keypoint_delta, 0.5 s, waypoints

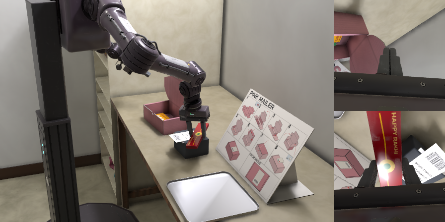R 121 706 1456, 17 98 10, -92 12 37, 43. L -103 636 2031, 81 59 -7, 39 -44 81, 0. Base. Camera 827, 0 38 92, 100 0 0

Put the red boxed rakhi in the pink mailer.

R444502667501487563514499496 L500500501502498503498502495 B500500500
